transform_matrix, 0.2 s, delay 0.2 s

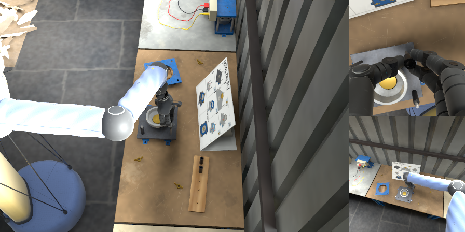R 856 -271 163, 13 -15 -98, -64 -77 4, 6, tips 0 -14 176, 15 15 178, -15 14 178. Base. Camera 500 -1226 1811, 20 50 -84, 93 -38 -1
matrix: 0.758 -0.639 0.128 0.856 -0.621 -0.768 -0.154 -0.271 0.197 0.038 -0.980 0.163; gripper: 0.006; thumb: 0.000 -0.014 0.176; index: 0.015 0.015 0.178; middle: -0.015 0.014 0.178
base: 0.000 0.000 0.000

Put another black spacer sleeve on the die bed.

matrix: 0.758 -0.640 0.128 0.856 -0.622 -0.768 -0.154 -0.269 0.197 0.037 -0.980 0.151; gripper: 0.000; thumb: 0.000 -0.006 0.172; index: 0.015 0.007 0.175; middle: -0.015 0.008 0.175
